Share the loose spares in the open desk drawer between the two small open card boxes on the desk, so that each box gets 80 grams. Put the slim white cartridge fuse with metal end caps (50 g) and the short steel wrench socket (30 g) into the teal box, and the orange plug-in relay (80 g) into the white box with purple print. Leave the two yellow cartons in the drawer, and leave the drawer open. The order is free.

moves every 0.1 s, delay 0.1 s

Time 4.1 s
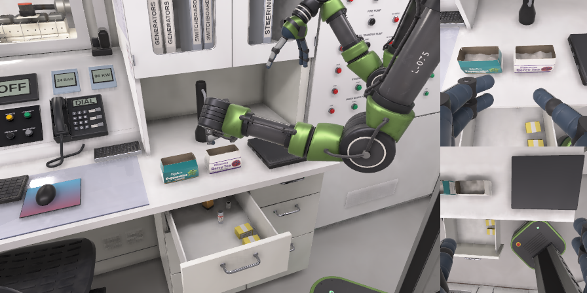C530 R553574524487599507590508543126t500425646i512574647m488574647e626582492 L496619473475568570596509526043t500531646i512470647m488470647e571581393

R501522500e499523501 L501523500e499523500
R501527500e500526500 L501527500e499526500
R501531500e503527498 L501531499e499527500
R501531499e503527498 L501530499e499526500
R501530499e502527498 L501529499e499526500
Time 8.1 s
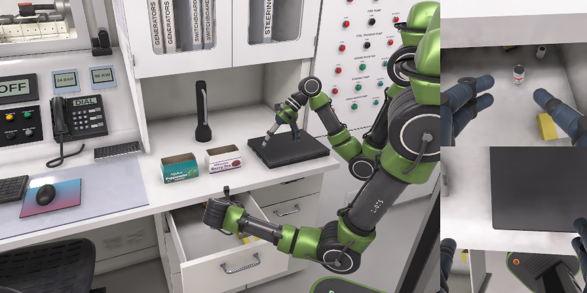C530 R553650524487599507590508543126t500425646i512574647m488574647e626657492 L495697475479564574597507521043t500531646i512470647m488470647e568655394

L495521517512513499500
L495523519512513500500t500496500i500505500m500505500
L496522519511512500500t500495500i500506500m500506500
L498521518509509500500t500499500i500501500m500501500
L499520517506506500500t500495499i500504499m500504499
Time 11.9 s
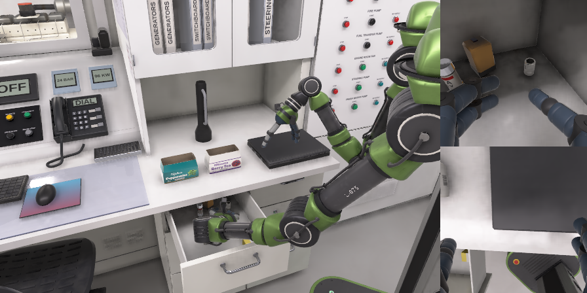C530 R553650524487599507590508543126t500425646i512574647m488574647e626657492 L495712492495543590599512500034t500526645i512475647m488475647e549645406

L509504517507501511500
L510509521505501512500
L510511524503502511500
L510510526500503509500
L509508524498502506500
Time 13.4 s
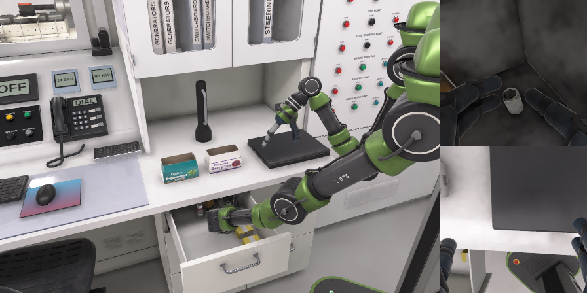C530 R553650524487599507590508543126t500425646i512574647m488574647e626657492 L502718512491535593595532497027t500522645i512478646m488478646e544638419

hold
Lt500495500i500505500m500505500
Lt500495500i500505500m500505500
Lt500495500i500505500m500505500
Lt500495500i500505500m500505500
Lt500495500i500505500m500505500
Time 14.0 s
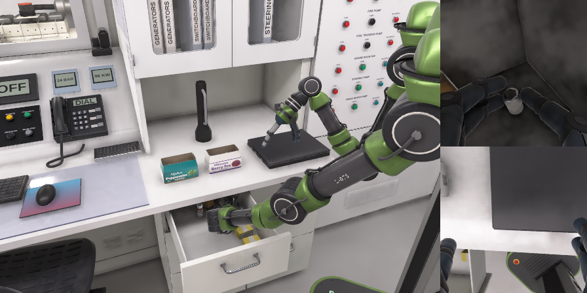C530 R553650524487599507590508543126t500425646i512574647m488574647e626657492 L502718512491535593595532497013t500515646i512485647m488484647e544638419

Lt500501500i500505500m500501500
Lt500501500i500505500
Li500505500
Li500506500
Lt500497499i500501499m500504499
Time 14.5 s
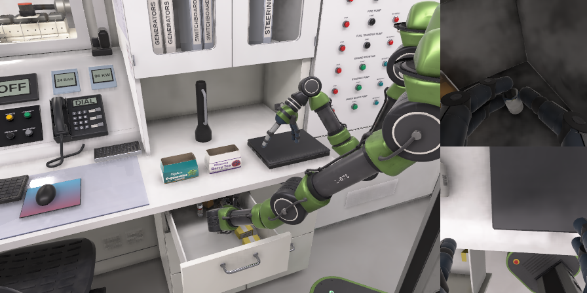C530 R553650524487599507590508543126t500425646i512574647m488574647e626657492 L502718512491535593595532497010t500515646i512492647m488484647e544638419

Lt500493498i500503498m500506498
Lt500492497m500508497
Li500503498
Lt500493497i500503499m500509497
hold
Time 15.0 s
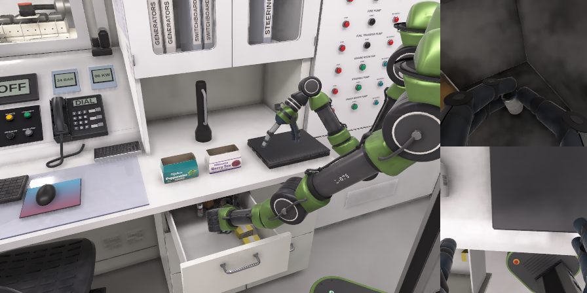C530 R553650524487599507590508543126t500425646i512574647m488574647e626657492 L502718512491535593595532497005t500512645i512495645m488485647e544638419

Lm500510497
hold
Lm500510496
Lm500511496
L501498496t500493497
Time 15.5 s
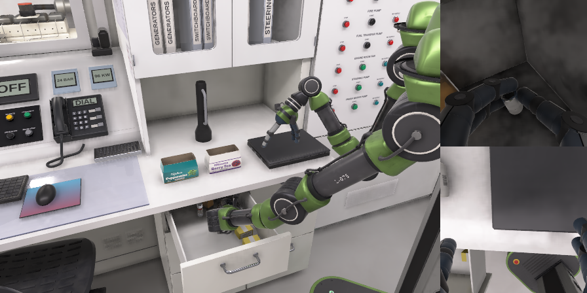C530 R553650524487599507590508543126t500425646i512574647m488574647e626657492 L502718512491535593595532497004t500512645i512496645m488485647e544638419

L501497492500501500500
L501496485500501501500
L499493480500502503500i500502499
L496491474499504507500
L492487469498507511500t500492497m500512495
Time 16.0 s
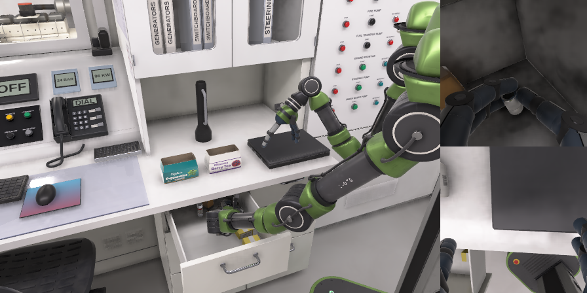C530 R553650524487599507590508543126t500425646i512574647m488574647e626657492 L502717508492535593594533496004t500512645i512496645m488485647e548642415

L488485461495509515500
L486482455494510518500
L486480451492510520500
L486479451492510522500
L486476450491512524500
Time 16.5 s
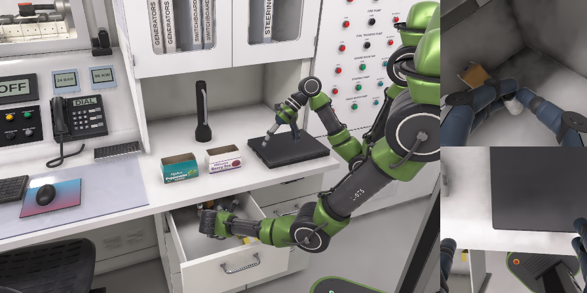C530 R553650524487599507590508543126t500425646i512574647m488574647e626657492 L496710490495541591582554480004t500512645i512496645m488485647e558651402

L485473450491513527500
L483468454490514529500
L482464459490515530500
L481459467491515530500
L480456473491516530500
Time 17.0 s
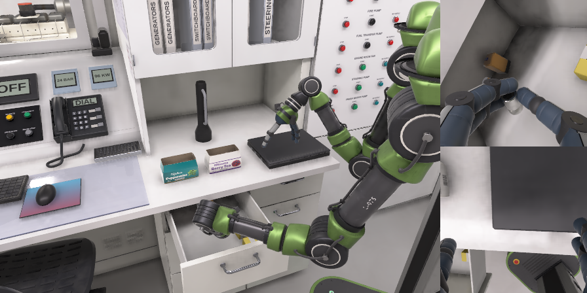C530 R553650524487599507590508543126t500425646i512574647m488574647e626657492 L489697470494551586549577458004t500512645i512496645m488485647e564654395

L478453482492517529500
L476451490492518529500
L475450499491520528500
L474450507490521527500
L473451516489522525500
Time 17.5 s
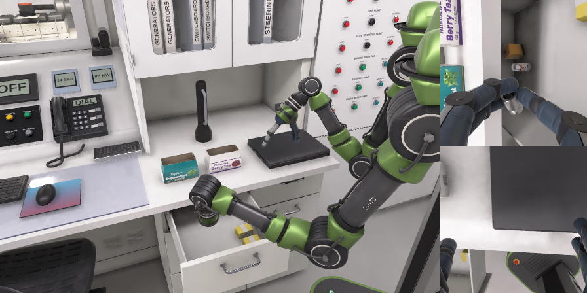C530 R553650524487599507590508543126t500425646i512574647m488574647e626657492 L479678464493558581501581442004t500512645i512496645m488485647e559652398

L472453524488522523500
L471455533487523521500
L471458539485524520500
L472461544483524518500
L473465547480523516500
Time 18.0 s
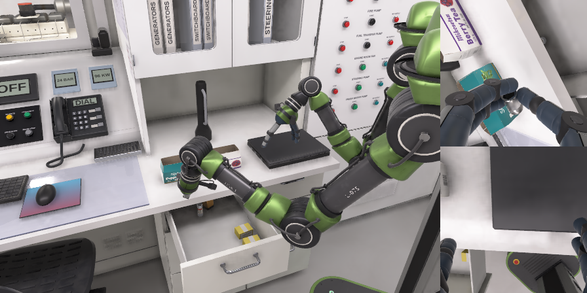C530 R553650524487599508590508543126t500425646i512574647m488574647e626657492 L467659476498571570456562436004t500512645i512496645m488485647e543641412

L475470549478522514500
L478475548476521513500
L482482546476520512500
L485488542475518511500
L489494536476516511500
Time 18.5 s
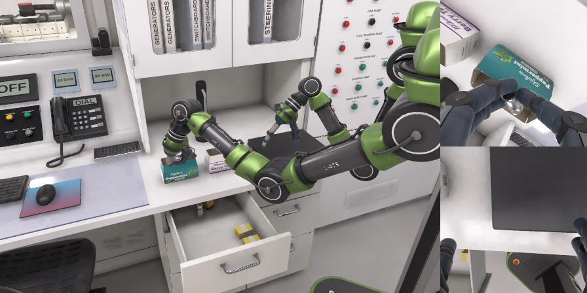C530 R553650524487599508590508543126t500425646i512574647m488574647e626657492 L457650494502589546428533439004t500512645i512496645m488485647e533624429

L493497530478514510500
L496500523482512509500
L498502518485510507500
L500505511489508505500i500501500m500513495
L501507507492505504500
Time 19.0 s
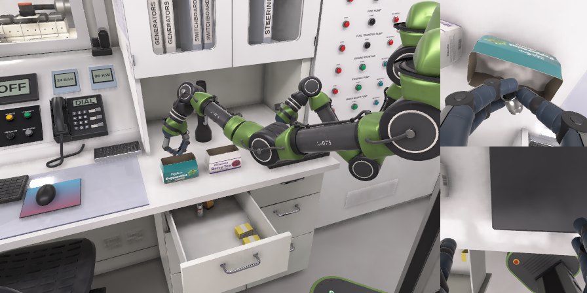C530 R553650524487599507590508543126t500425646i512574647m488574647e626657492 L454649507496599515413504451004t500512645i512496645m488485647e531604446

L501507503496503502500
hold
hold
L501499498
hold
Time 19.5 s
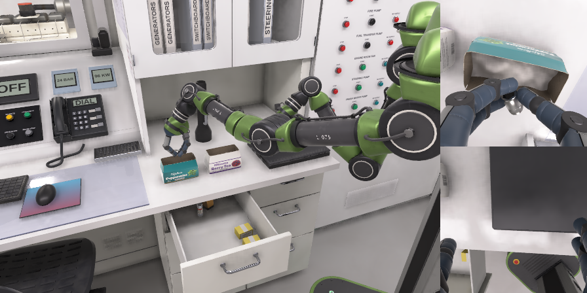C530 R553650524487599507590508543126t500425646i512574647m488574647e626657492 L454651509494599510411499454004t500512645i512496645m488485647e532603447

hold
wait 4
L500499498
hold
hold
hold
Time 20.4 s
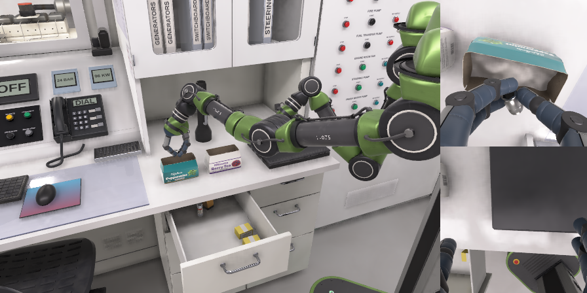C530 R553650524487599507590508543126t500425646i512574647m488574647e626657492 L453651508494599511411499454004t500512645i512496645m488485647e532603447

L501506497
L501514496
L501524496
L501530497499500500500
L501532498
L502531498
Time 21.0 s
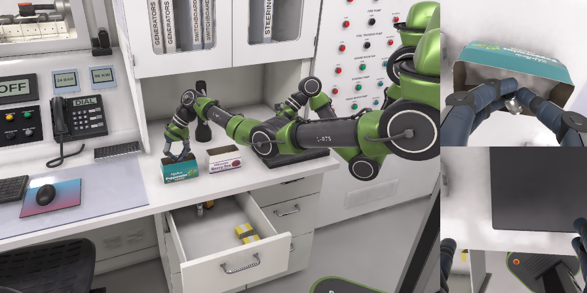C530 R553650524487599507590508543126t500425646i512574647m488574647e626657492 L453660507494599510411499454004t500512645i512496645m488485647e532603447

L502527499t500493498m500514494
L501522498500501500500t500495499m500510496
L501513499t500498499i500501500m500503499
L501506498500500500500t500500499i500499500m500499500
Lt500501499i500497500m500497500
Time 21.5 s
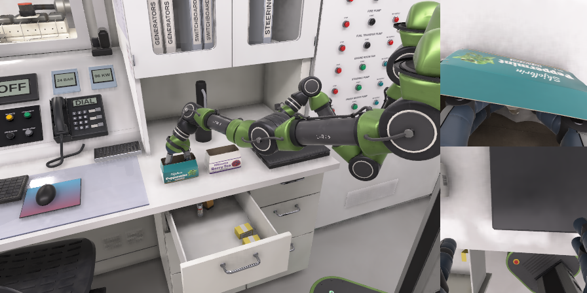C530 R553650524487599507590508543126t500425646i512574647m488574647e626657492 L453670508494599509411499455005t500513645i512496645m488485647e531601448

Lt500503500i500496500m500497500
Lt500504500i500495500m500496500
Lt500507500i500488501m500495500
Lt500505500i500488501m500498499
hold
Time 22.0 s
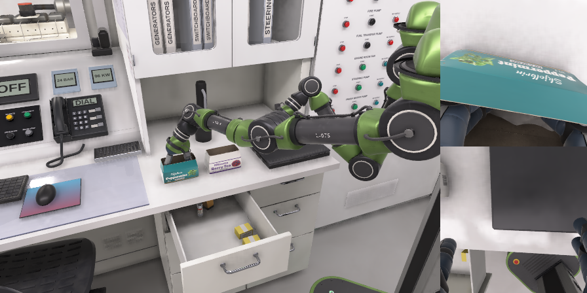C530 R553650524487599507590508543126t500425646i512574647m488574647e626657492 L453670508494599509411499454019t500519645i512487646m488479647e531600448

hold
hold
hold
L501490498i500499500
L500481499
L500473499
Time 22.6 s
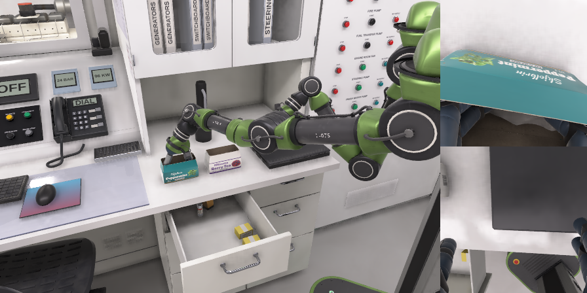C530 R553650524487599507590508543126t500425646i512574647m488574647e626657492 L453669508494599509411499454023t500520645i512480646m488480646e531601448

L501469499t500505500i500495500m500496500
L501466498t500508500i500493500m500493500
L501464497
L501464491505496497500
L500468483510491495500
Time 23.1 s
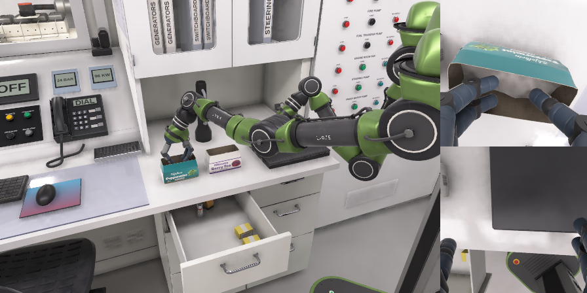C530 R553650524487599507590508543126t500425646i512574647m488574647e626657492 L453656507494599510411499454037t500528645i512474646m488474646e532603447

L501479471517486492500
L502490463522483490500
L505502455524481488500
L508510452525480488500
L510518449524478487500
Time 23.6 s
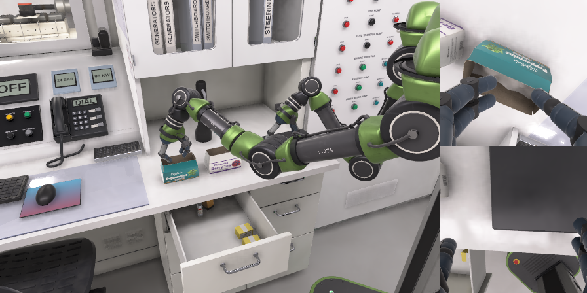C530 R553650524487599507590508543126t500425646i512574647m488574647e626657492 L454650495501593536425524439038t500528645i512473646m488473646e531620431

L512524448523477487500
L514529448522476487500
L516533449520475486500
L517537451518474485500
L518539454516474483500
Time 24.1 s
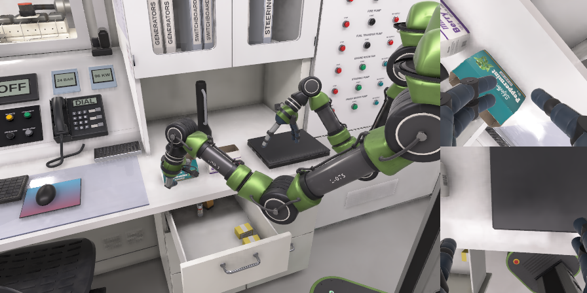C530 R553650524487599507590508543126t500425646i512574647m488574647e626657492 L459661474499577564456557431038t500528645i512473646m488473646e540639410

L518542460514474482500
L518544466513474480500
L517545473512475479500
L516545480511475478500
L514545489509476477500
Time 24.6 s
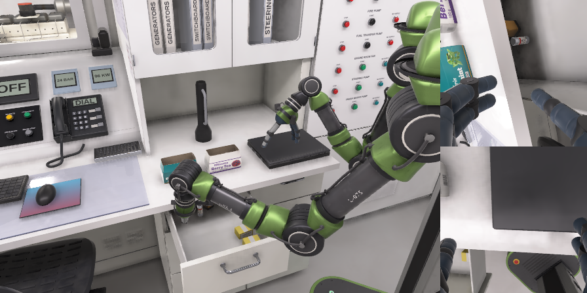C530 R553650524487599507590508543126t500425646i512574647m488574647e626657492 L466679459491563577501577437038t500528645i512473646m488473646e551648398

L513545498508476476500
L512543506508477476500
L510540514509477475500
L508537521510478475500
L507535527510479475500
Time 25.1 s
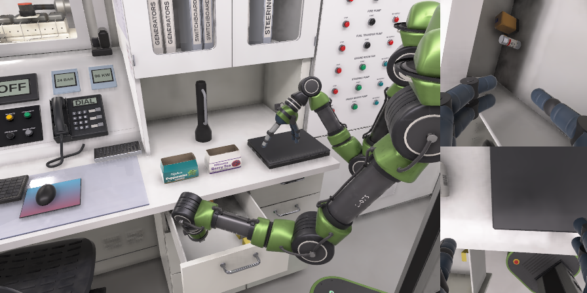C530 R553650524487599507590508543126t500425646i512574647m488574647e626657492 L470696460486558580544576453038t500528645i512473646m488473646e553650397

L506534532511479475500
L506533535512478476500
L505529537512478477500
L505525536512479480500
L504519533511481483500
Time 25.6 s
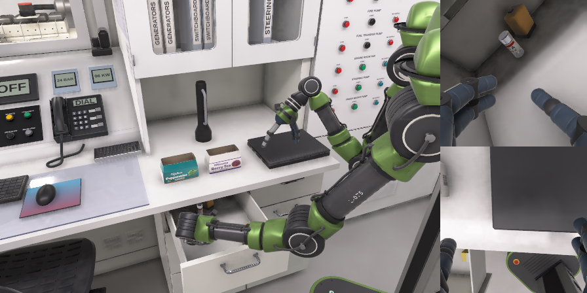C530 R553650524487599508590508543126t500425646i512574647m488574647e626657492 L473711475478550584582556488038t500528645i512473646m488473646e547646402

L505514529511482485500
L504509525510483487500
L505506522509485488500
L504504520509486489500
L504502519508486489500
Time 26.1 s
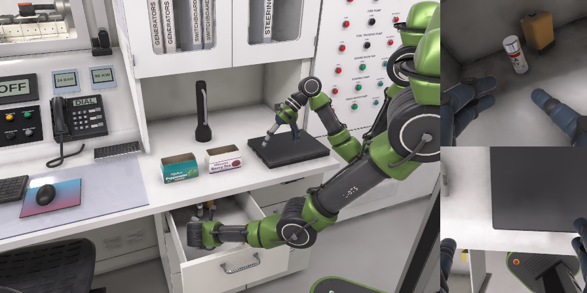C530 R553650524487599508590508543126t500425646i512574647m488574647e626657492 L474717487467543584591537517038t500528645i512473646m488473646e545644406

L504502517508486489500
L504501516507487490500
L504501514507487490500
L503501512507488491500
L502501510505491492500
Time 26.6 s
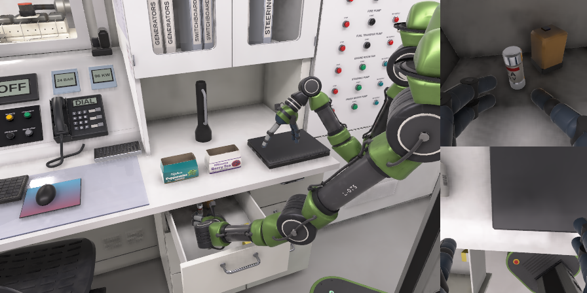C530 R553650524487599507590508543126t500425646i512574647m488574647e626657492 L475718494457541581590520538038t500528645i512473646m488473646e547644408

L500501509503494495500
L499500506502497497500
hold
hold
hold
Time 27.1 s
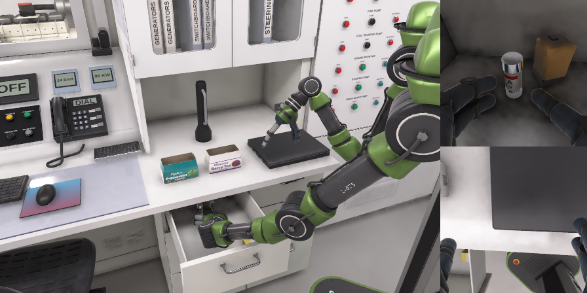C530 R553650524487599507590508543126t500425646i512574647m488574647e626657492 L475718497454540579588512545038t500528645i512473646m488473646e546643410

hold
hold
hold
L501498501
hold
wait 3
